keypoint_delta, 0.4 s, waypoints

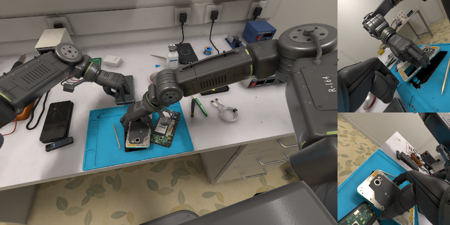R -98 465 295, -1 100 0, -100 -1 0, 72, tips 13 -3 104, 20 81 105, 6 81 105, -8 34 48, -18 33 43. L -156 425 387, 27 96 -4, -95 28 11, 0, tips 17 -37 67, 15 -39 104, 5 -36 62, -8 -34 55, -18 -32 50. Base. Head -17 52. Camera 497, 0 79 61, 100 0 0

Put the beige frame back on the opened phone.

R583501515483500478518500521t501515501i499493501m500493500r500500500l500501500 L501500500501499500501499500t500500500i500499501m500500500r500500500l499500501 B500500500 E499500
